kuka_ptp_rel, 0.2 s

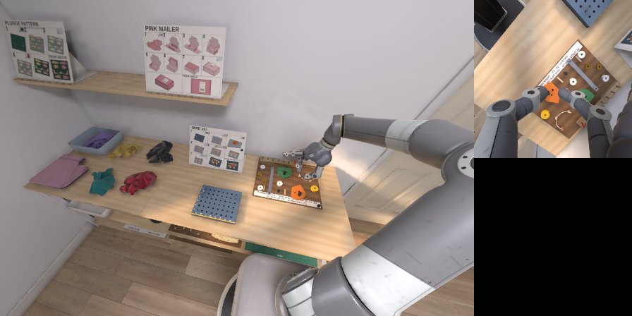R joints 54 36 57 102 -39 73 -52, 566 -43 318, -6 22 -97, 78 62 9, 17, tips 0 -21 176, 30 125 157, 0 19 178, -30 125 157. Torso joints 824. Base. Camera 18 174 934, 67 15 -72, 21 -98 0

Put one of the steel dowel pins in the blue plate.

PTP_REL {A1 -0.05, A2 0.05, A3 -0.03, A4 0.02, A5 -0.02, A6 -0.07, A7 0.06}
GRIP(16.4)
SET_torso({t1 -17.9})
